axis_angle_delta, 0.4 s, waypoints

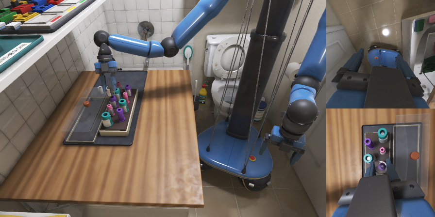R 533 -598 163, 42 28 -87, 56 -83 0, 33. L 510 150 55, 0 0 -100, 0 -100 0, 94. Camera 1078 -10 683, -66 -37 -66, -46 89 -4

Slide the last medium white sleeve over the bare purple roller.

right position: 3.5 5.5 0.2; rotation: 0.00 0.00 1.00 25.0; gripper: 3.0
left position: 0.0 0.0 0.0; rotation: -0.30 0.14 0.94 0.1
